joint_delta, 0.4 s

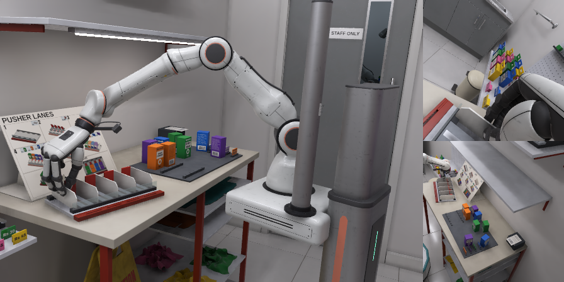R joints -35 41 81 34 48 -101, 575 504 73, 7 3 -100, -1 100 3, 0, tips 22 55 176, 34 75 178, 9 74 178, -15 61 79, -31 60 73. Torso joints 541. Base. Camera -509 1142 513, 61 -76 -22, -78 -63 5

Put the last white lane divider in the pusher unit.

R505508492499515515500t501517494i498491496m499492496r500501500l501499500
